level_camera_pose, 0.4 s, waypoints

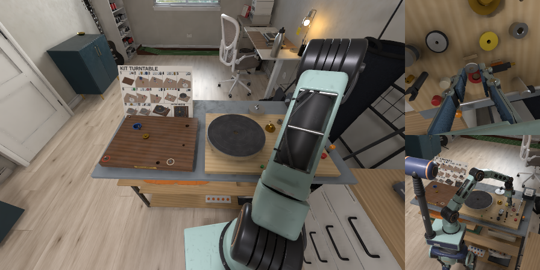R 490 560 545, 17 98 0, 2 0 100, 27. Base. Camera 640, 0 74 67, 100 0 0
R623640386517598500502500600027 B500500500

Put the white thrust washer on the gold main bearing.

R608633386518598505485498599024
